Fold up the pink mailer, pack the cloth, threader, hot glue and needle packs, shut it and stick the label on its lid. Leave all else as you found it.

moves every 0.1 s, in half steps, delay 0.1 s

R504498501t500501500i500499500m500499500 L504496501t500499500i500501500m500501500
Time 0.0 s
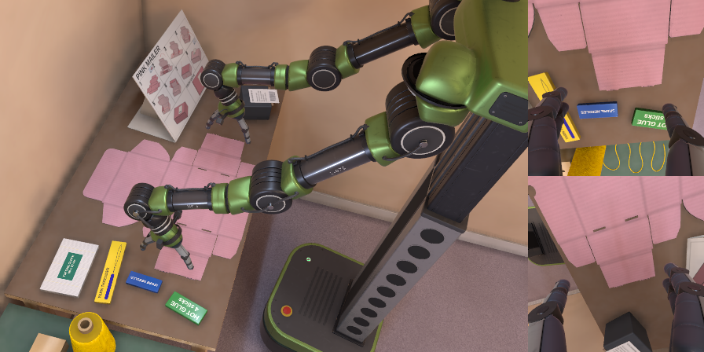C552 R515810530500600500408500540126t500425646i512574647m488574647e580726524 L477821414500600500592500460126t500575645i512426647m488426647e541730416

R507508502499496502500t500509500i500491500m500491500 L509498512502506501500t500491500i500509500m500509500
R511524503500488506500t500512500i500488500m500488500 L520502528505514503500t500488500i500512500m500512500
R520542507498476509500t500511499i500489499m500489499 L534508549509524504500t500489500i500511500m500511500
R530552511497466513500t500510499i500490499m500490499 L547510568514534505500t500489500i500511500m500511500
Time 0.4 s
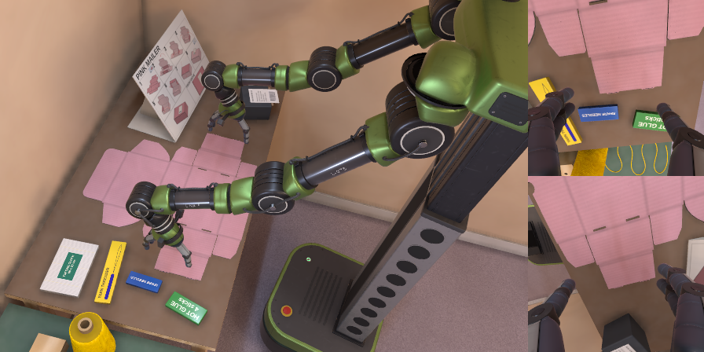C552 R516812530499600500407499537111t500435646i512563647m488563647e581726524 L478821416500600502590501456112t500565646i512436647m488436647e542732417

R540554512496460516500t500511500i500489500m500489500 L556510580518540506500t500489500i500511500m500511500
R551550512494456516500t500512500i500488500m500488500 L562508587519544508500t500489500i500511500m500511500
R559540511494454516500t500512500i500488500m500488500 L565504590519544508500t500489500i500511500m500511500
R567530509496454516500t500512500i500488500m500488500 L570498591519544508500t500489500i500511500m500511500
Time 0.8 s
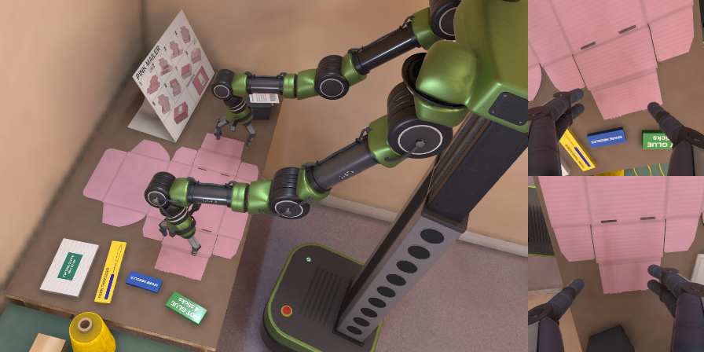C552 R521821532491600496402492516084t500449645i512550647m488550647e588732523 L486823429498599511579508439086t500552646i512449647m488449647e554740420

R575520509496454516500t500512500i500488500m500488500 L571494591520544507500t500489500i500511500m500511500
R581514508495456514500t500502500i500499500m500499500 L576490592520546507500t500489500i500511500m500511500
R585506509495456514500t500509499i500493499m500493499 L578486591520546505500t500496500i500503500m500503500
R586500506495454514500t500504500i500496500m500496500 L582482590518546506500t500486497i500511498m500511498
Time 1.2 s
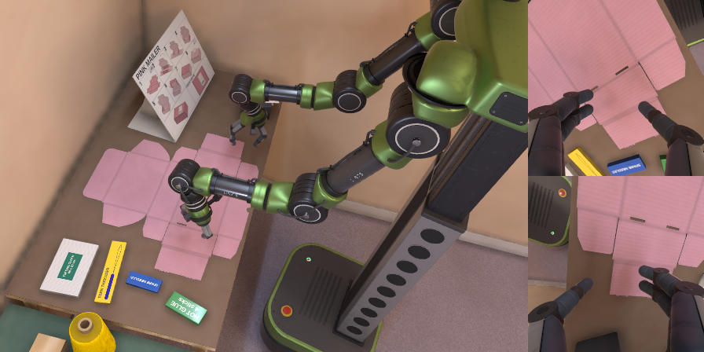C552 R533824533485598490402484491064t500459645i512540647m488540647e604743522 L498822444498598522561519423060t500539646i512462647m488462647e568746422

R590494505495454514500t500505500i500495500m500495500 L582480590518546506500t500496499i500503499m500503499
R592490505497454513500t500508499i500494500m500494500 L584480590520546505500t500487497i500511498m500511498
R595488506497454513500t500518496i500487498m500487498 L584480590520546507500t500504501i500498501m500498501
R596484504497454513500t500499500i500500501m500500501 L583480588520544507500
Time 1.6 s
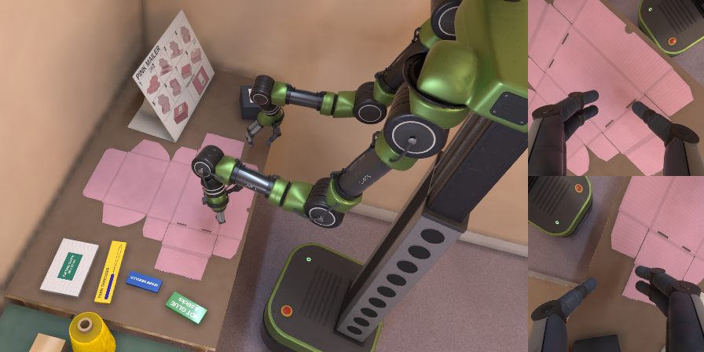C552 R545824534481597484407477470052t500466645i512535646m488535646e622750519 L509820457501595530542527413046t500531644i512468646m488468646e580750422

R598482503497454511500i500504501m500504501 L583480586520544507500
R600478503497454511500t500490502i500506501m500506501 L581482586520544507500i500498500m500498500
R600478503497454511500 L581482586520546507500
R599476501497454511500 L580482584520546507500
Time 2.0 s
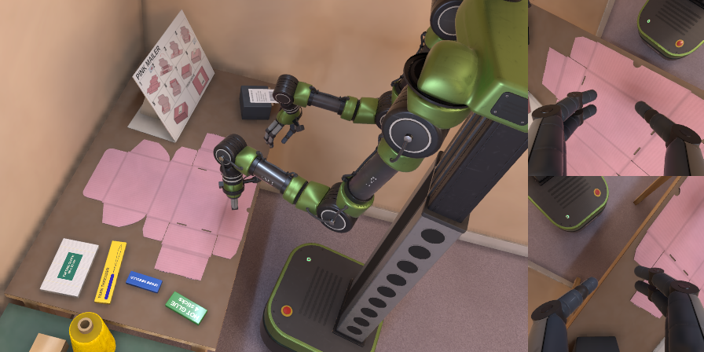C552 R560821534479595477420470449051t500466645i512533647m488533647e640753515 L522817471506592539518538409053t500535645i512466647m488466647e589752420

R601476500497454511500 L582482584520544507500
R601474500497454511500 L582482584520544507500
R601474500497454511500 L582482584520544507500
R599474499497454511500 L582482582520544507500
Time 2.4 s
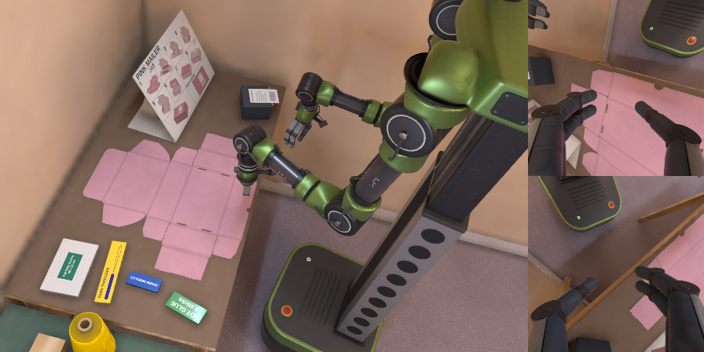C552 R578817535481593469440463429053t500465645i512534647m488534647e657752510 L536813487514587547491548413053t500535645i512465646m488465646e594753419

R590476497499458511500 L573484574520540507500
R576480497498464509500 L562486562516534506500
R555484498500474506500 L545488544513524503500
L527492524507514502500
